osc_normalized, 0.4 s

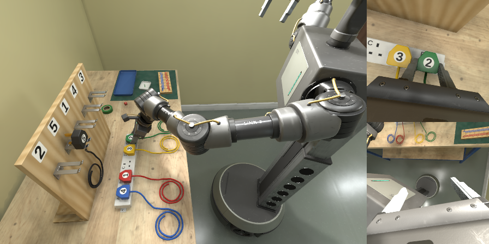R 253 -184 516, 26 35 -90, 63 -77 -12, 110. L 733 263 53, 46 19 -87, 38 -93 0, 49. Camera 365 715 739, 18 -66 -72, -95 -30 3

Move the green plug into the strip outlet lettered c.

[0.000, 0.000, 0.000, 0.000, 0.000, 0.000, -1.00, -0.002, -0.001, 0.025, 0.002, -0.004, 0.000, 0.37]
